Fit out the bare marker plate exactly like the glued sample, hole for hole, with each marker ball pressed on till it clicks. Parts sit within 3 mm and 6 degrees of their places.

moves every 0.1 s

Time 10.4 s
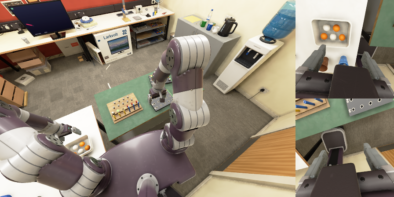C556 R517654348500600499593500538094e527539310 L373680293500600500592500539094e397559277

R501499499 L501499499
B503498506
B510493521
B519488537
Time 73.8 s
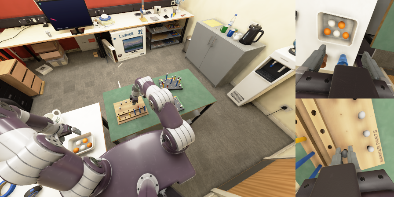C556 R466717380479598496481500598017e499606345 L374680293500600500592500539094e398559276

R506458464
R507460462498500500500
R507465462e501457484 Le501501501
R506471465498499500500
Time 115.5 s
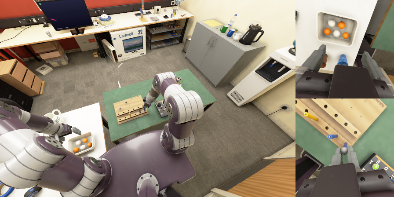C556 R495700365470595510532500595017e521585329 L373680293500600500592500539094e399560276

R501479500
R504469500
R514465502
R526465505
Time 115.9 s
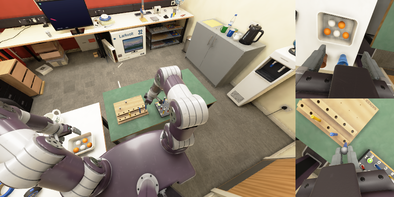C556 R499687366470595511532500595017e524574327 L373680293500600500592500539094e399560276

R537472508
R545480510
R548486510
R549490509e514497501 Le496498503
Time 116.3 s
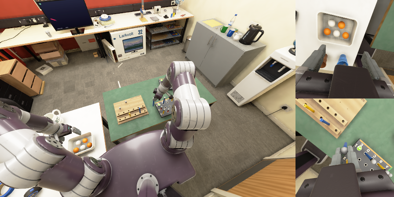C556 R518679370469595510532500595017e534568326 L373680293500600500592500539094e399560276

R549492510
R550494510
R550498510
R550501510
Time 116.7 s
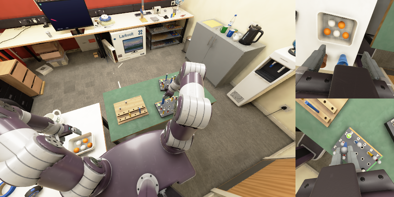C556 R539679375469595510532500595017e545570327 L373681293500600500592500539094e398561277

R549509509
R545516509
R536525507
R525531504501500500500
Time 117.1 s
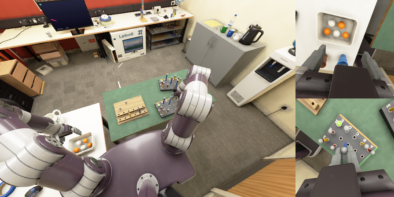C556 R554686379469595510532501595017e556579332 L373681293500600500592500539094e398561277

R514528502
R506520500
R502510499
hold
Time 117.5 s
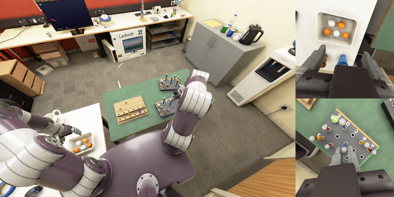C556 R558695380469594511532500595017e559587334 L373681293500600500592500539094e398561276

hold
hold
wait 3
R499499499
hold
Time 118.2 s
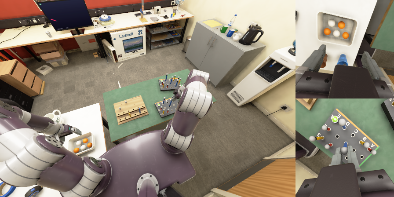C556 R558695380469594511532500595017e559587334 L373681293500600500592500539094e398561277

hold
hold
R501502498
R501505498500500499500
R500507498
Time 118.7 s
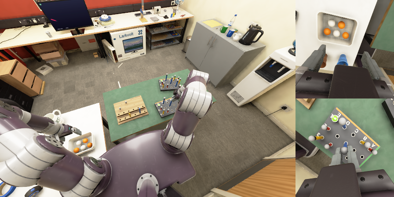C556 R558697379470595510532500595017e559587335 L373681293500600500592500539094e398561277

R500509499
R500510499
R500510499
R500508499
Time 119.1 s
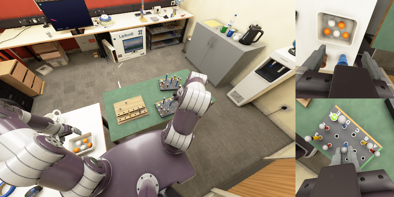C556 R558702379470595510532500595017e559591336 L373681293500600500592500539094e398561276

R500506499
R500503499
hold
hold
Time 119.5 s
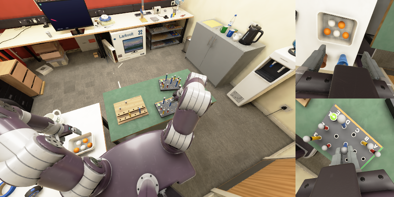C556 R558702380470595511532499595017e560592336 L373681293500600500592500539094e398561277

R500501498500500500515
hold
hold
hold
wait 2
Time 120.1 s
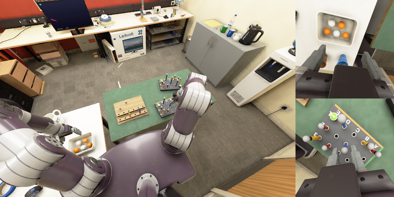C556 R558703379470595511532500595032e559593336 L373681293500600500592500539094e398561276

R500492499
R500485500
R496477500
R488473501
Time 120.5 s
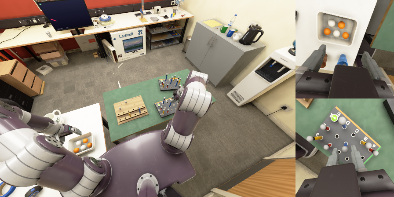C556 R557697379470595511532499595032e558588334 L373681293500600500592500539094e398561276

R472480503
R457490504
R450500505
R449506505
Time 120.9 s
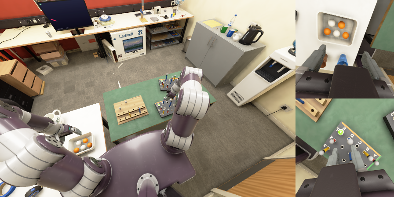C556 R544692381470595511532499595032e548583335 L373681293500600500592500539094e398561277

R449511505
R450513505
R450513505
R450514505
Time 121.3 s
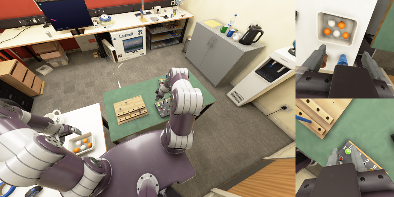C556 R519698384471595510532500595032e535586338 L373681293500600500592500539094e398561276

R450514505
R450514505
R451514505
R451514506e468514513 Le501501500
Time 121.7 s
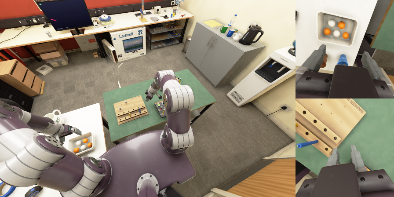C556 R497705386471595510532500595032e522593341 L373681293500600500592500539094e398561276

R450514506
R450514505
R450514506
R451514505
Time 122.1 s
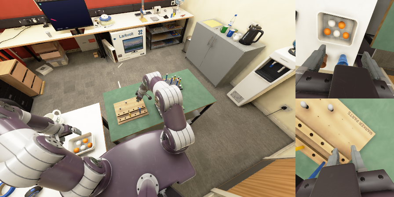C556 R475711388471595510532500595032e508600345 L374681293500600500592500539094e399561276

R451515505
R451515506
R454515506
R460515505
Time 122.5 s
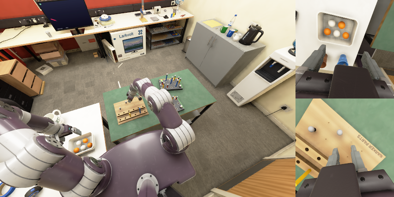C556 R454718391471595509532500595032e496613345 L374681293500600500592500539094e399561276

R470513503501501502500
R481510502
R491506501
hold
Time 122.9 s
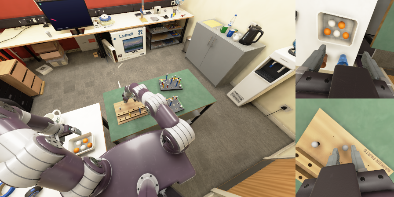C556 R444723392470595510532500595032e492623343 L374681293500600500592500539094e399561276

hold
hold
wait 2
R502499500
hold
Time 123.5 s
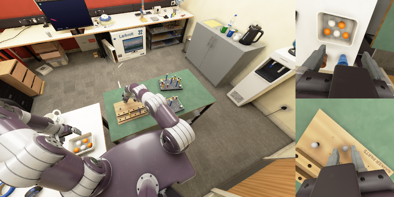C556 R444723392469595510533500595032e492623343 L374681293500600500592500539094e399561276

R502499500
hold
hold
R501509498
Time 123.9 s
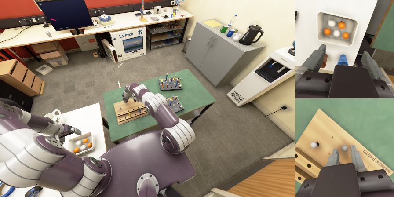C556 R444723392469595511533500595032e492623343 L374681293500600500592500539094e399561276

R501519498
R502518498
R502511499500500500500
R501505500
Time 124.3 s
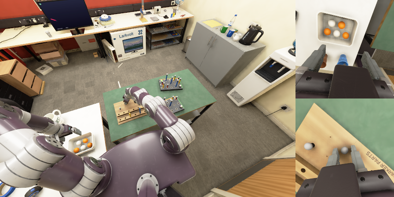C556 R444730392470595510532501595032e492631342 L374681293500600500592500539094e399561276

R501502499
hold
hold
hold
R501499499500500500468
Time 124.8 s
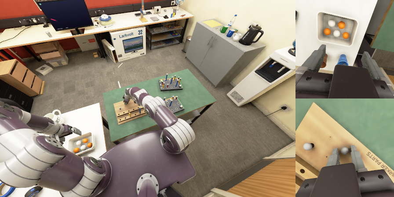C556 R444731392470595510532500595032e492632342 L374681293500600500592500539094e399561276

hold
hold
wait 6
R502499498
hold
